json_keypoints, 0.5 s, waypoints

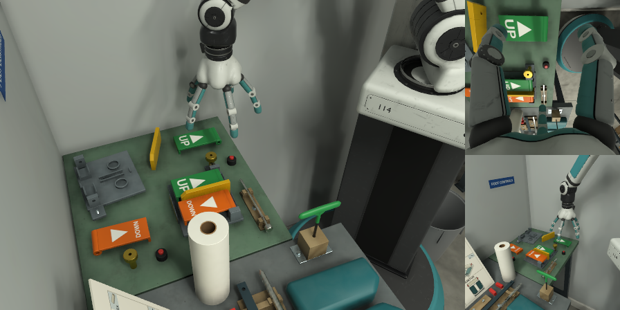R 261 -401 147, 0 0 -100, 0 100 0, 158, tips 0 -90 147, 85 -28 147, 53 73 147, -53 73 147, -85 -28 147. Base. Camera 918 59 754, -61 -40 -69, -54 84 0
{"arm": {"points": [261.5, -401.3, 267.3, 261.3, -490.1, 147.1, 261.3, -312.0, 147.4], "thumb": [0.0, -89.8, 146.7], "index": [85.5, -27.9, 146.7], "middle": [52.8, 72.8, 146.7], "ring": [-52.8, 72.8, 146.7], "little": [-85.5, -27.9, 146.7]}, "base": [0.0, 0.0, 0.000]}

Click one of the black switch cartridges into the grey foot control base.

{"arm": {"points": [261.5, -401.3, 241.2, 261.4, -490.3, 121.1, 261.4, -312.2, 121.2]}, "base": [0.0, 0.1, 0.000]}
